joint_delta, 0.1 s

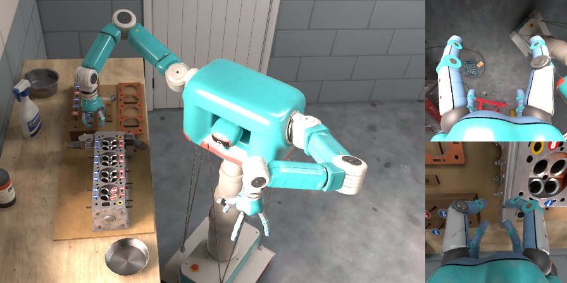R joints 60 118 -73 119 111 -71 17, 287 -509 176, -2 8 -100, 100 -7 -3, 46, tips 0 -30 123, 30 0 123, 0 30 123, -30 0 123. L joints 98 68 -74 96 -71 98 -39, 460 278 312, 0 0 -100, 0 -100 0, 126, tips 0 73 123, 73 0 123, 0 -73 123, -73 0 123. Torso joints 493. Base. Camera 1300 597 1441, -64 -36 -68, -54 84 8

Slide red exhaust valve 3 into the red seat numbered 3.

R501581427487505535387499t500501500i499500500m500499500r500500500 L501499500499500500500500 B500500500
